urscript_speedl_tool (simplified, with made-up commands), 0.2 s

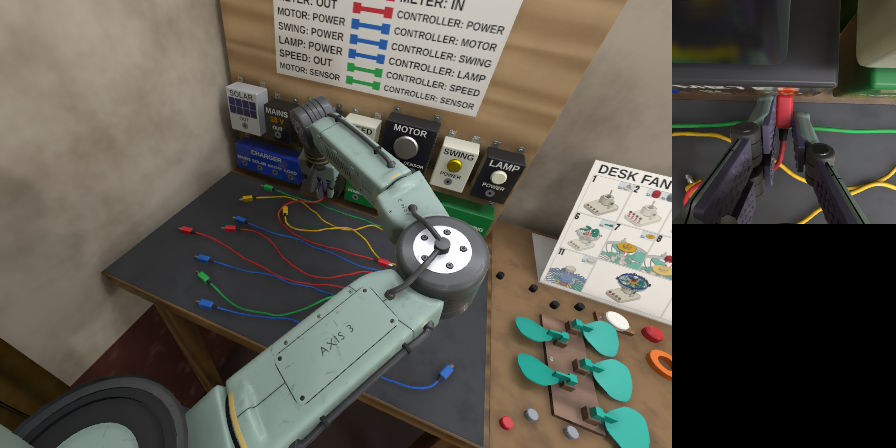R 12 466 633, 14 92 37, 93 0 -36, 12. Base. Camera 523, 5 68 73, 100 -8 0

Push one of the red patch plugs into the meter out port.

speedl(in_tool([0.002, 0.004, 0.001, 0.00, 0.00, 0.00]), a=5)
rq_move(145)
set_base([0.000, 0.000, 0.00])
